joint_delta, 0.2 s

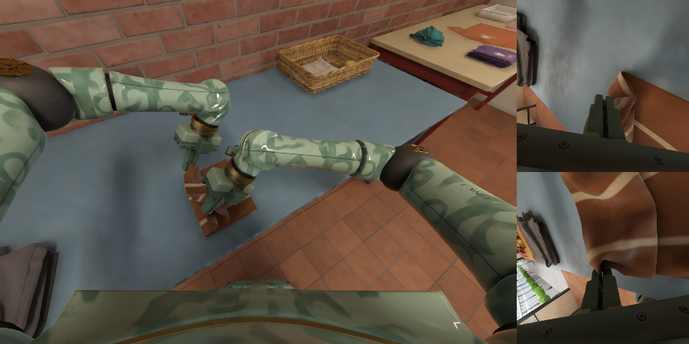R joints 73 14 -84 105 108 -66 72, 330 128 86, -33 63 -70, 31 -63 -71, 3. L joints 102 20 -114 82 151 -135 -34, 462 210 85, -39 49 -78, 44 -64 -63, 3. Torso joints 276. Base. Head 0 56. Camera 163 1 498, 56 0 -83, 0 -100 0

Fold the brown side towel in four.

R474527512491530516490497 L498464476454508508538498
